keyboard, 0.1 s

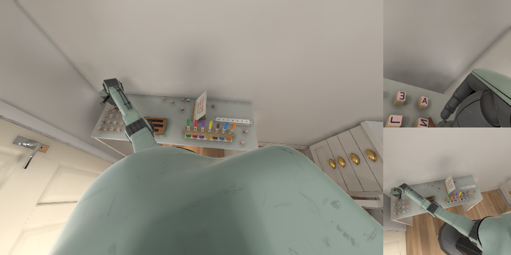R -552 717 570, -7 100 4, -85 -8 51, 0, tips 20 44 149, 22 68 150, 8 52 89, -13 48 79. Base. Head -33 62. Camera 775, 0 88 47, 100 0 0

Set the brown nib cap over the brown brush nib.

> a1 f3
